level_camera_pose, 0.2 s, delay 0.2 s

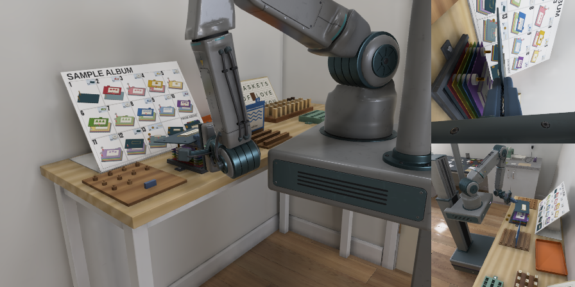R -54 247 855, -40 9 91, -8 -100 6, 2. Base. Camera 338, -1 29 96, 100 4 0
R487562464460509591492400506002 B500500500

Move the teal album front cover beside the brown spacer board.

R472562440437504578496400502000
